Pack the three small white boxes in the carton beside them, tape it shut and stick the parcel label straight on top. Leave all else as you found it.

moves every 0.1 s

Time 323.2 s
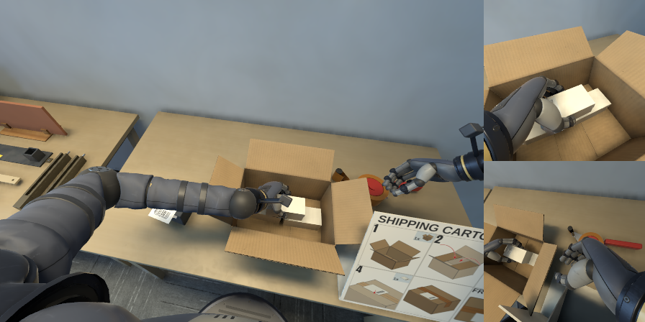C553 R597630326432565466503549587026t515526625i521567625m504567625r488568622l473570609e628584241 L531663328551585486474500403051t516485625i521417626m503419625r488420622l472418610e421605309 E512553

Lt500502500i500498500m500498500r500498500l500497500
Lt500502500i500497500m500497500r500496500l500496500
Lt500503500i500496500m500496500r500495500l500495500
L499500500t500511499i500491500m500491500r500492500l500493498
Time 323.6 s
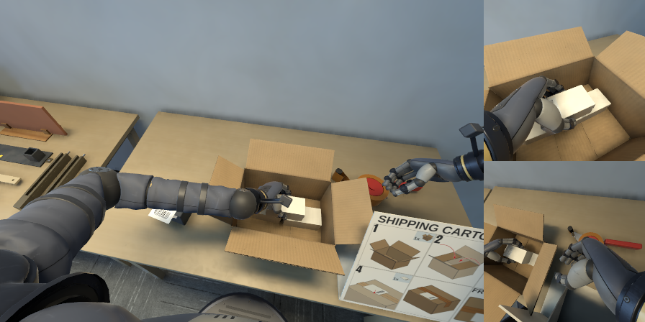C553 R597630326432565466503549587026t515526625i521567625m504567625r488568622l473570609e628584241 L531663328551585486474500403059t515488625i521414626m503416626r487416622l472412609e421605309 E512553

Lt500508500i500495500m500495500r500495500
Lt500504500i500500499m500499500l500497499
L500500500i500504500l501503501
Ll501503501
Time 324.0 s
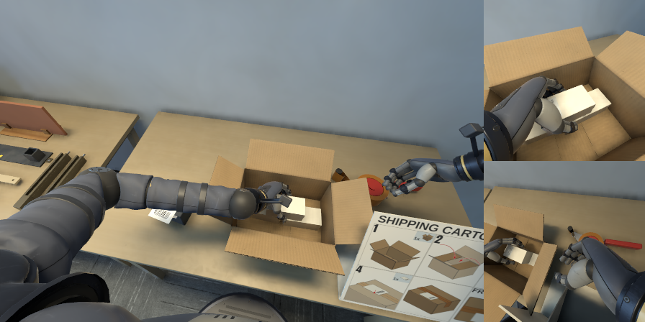C553 R597630326432565466503549587026t515526625i521567625m504567625r488568622l473570609e628584241 L531663328551585486474500403070t515496625i521411625m503411626r487411622l472408608e421605309 E512553

Ll500501501
Ll500500501
Ll500499500
hold
Ll500499500
hold
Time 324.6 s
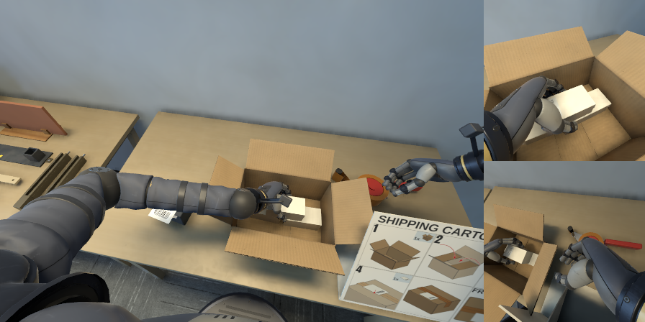C553 R597630326432565466503549587026t515526625i521567625m504567625r488568622l473570609e628584241 L531663328551585486474500403069t515495625i521412626m503412626r487411622l472409609e421605309 E512553

L500496500
L500479500
L500462500501500500500e496483512
L498459501503501501500
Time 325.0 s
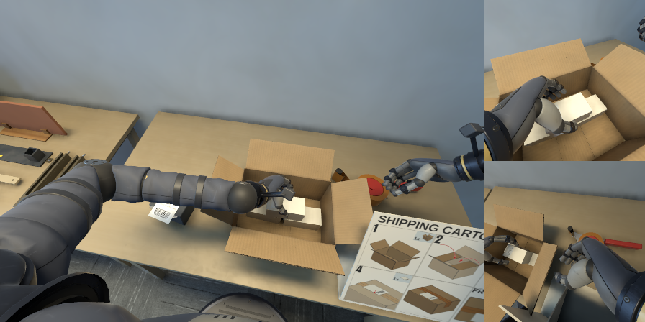C553 R597630326432565466503549587026t515526625i521567625m504567625r488568622l473570609e628584241 L531652328551585487474501403068t515495625i521412626m503412626r487411622l472409609e420601312 E512553

L496467502506504502500t500502500i500498500m501498500r500498500l500498499
L495476504509506502500
L494482505511507503500t500504500i500496500m500495500r500496500l500496498
L493487505512507504500
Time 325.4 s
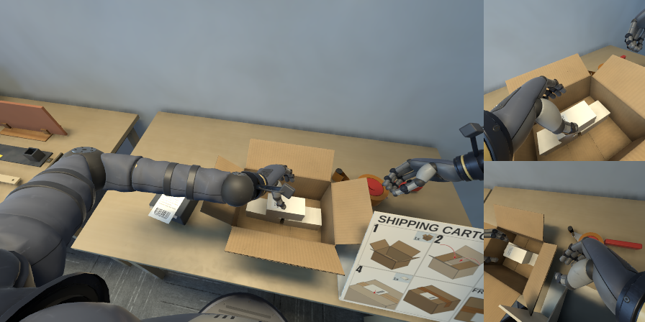C553 R597630326432565466503549587026t515526625i521567625m504567625r488568622l473570609e628584241 L528642330547588495466513407075t515498625i521409626m504408626r487408622l473410609e417595315 E512553

L493489506513508504500t500504500i500495500m500495500r500495500l499493498e493488504
L492492506514509504500e491488503
L492492506515509504500t500504500i500496500m500496500r500496500l499494498e490490502
L491495506515509504500e490492500
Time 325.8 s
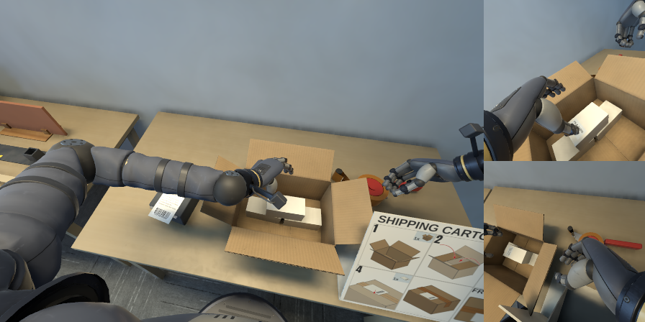C553 R597630326432565466503549587026t515526625i521567625m504567625r488568622l473570609e628584241 L525639333541591509453529417084t515503625i521403626m504403626r487403622l472402606e414591316 E512553

L491495506515509504500t500504500i500496500m500496500r500496499l500497499e489492500
L491496506515509504500
L491496506515509504500t500504500i500496500m500496500r500496500l500496498
L491496507516510504500
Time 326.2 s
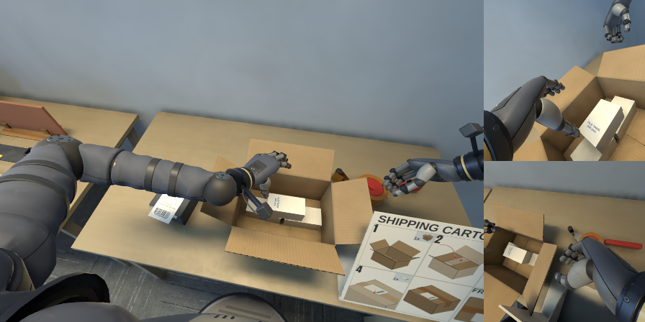C553 R597630326432565466503549587026t515526625i521567625m504567625r488568622l473570609e628584241 L521637337538589524440543433094t515508624i521398625m504399626r487398622l472399604e409588315 E512553

L490497507516510504500t500504499i500497499m500496499r500496500l500497498
L490499506515509504500
L491500506514508504500t500504499i500497499m500496500r500496500l500497498
L491504505513508504500i500497499e491497496
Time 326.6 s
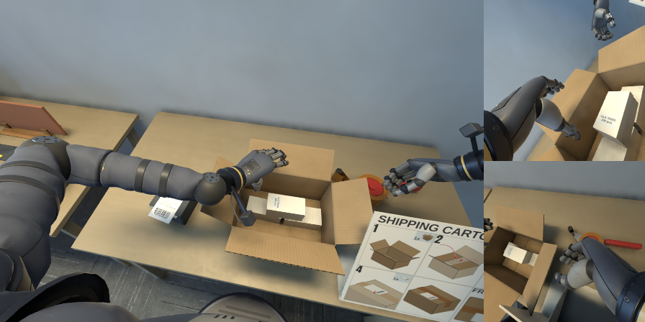C553 R597630326432565466503549587026t515526625i521567625m504567625r488568622l473570609e628584241 L517636340536585539429552452096t515511623i521395624m504394625r487394622l473399604e404586314 E512553

L491508505511507503500e492500495
L492517504508505502500e494507493
L493525503505503501500
L492529502
